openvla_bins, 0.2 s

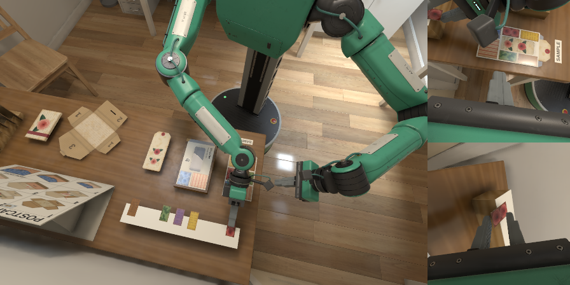R 59 250 665, -17 98 14, -12 12 -99, 25. L 216 133 678, -61 21 77, 21 -89 40, 0. Base. Camera 781, 0 -41 -91

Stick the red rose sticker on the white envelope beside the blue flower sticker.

128 127 128 127 128 128 1 128 128 128 128 128 128 0 128 128 128
